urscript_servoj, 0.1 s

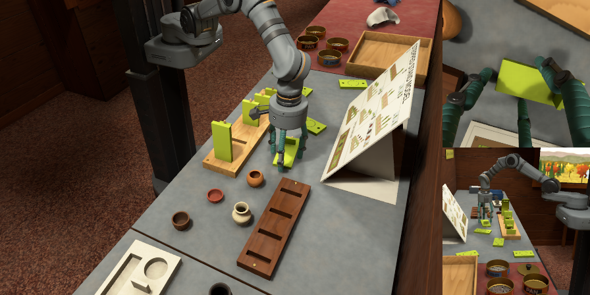R joints 26 3 54 77 -15 57 -111, 600 -285 18, 0 0 -100, -92 38 0, 78. Torso joints 725. Base. Camera 826 -985 684, -41 64 -65, 87 49 -7
servoj([0.4506, 0.0492, 0.9505, 1.3366, -0.2605, 0.9935, -1.9445])
rq_move(99)
set_torso([0.725])
set_base([0.000, 0.000, 0.0000])

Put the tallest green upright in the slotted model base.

servoj([0.4240, 0.0625, 0.8826, 1.3719, -0.2730, 1.0365, -1.8334])
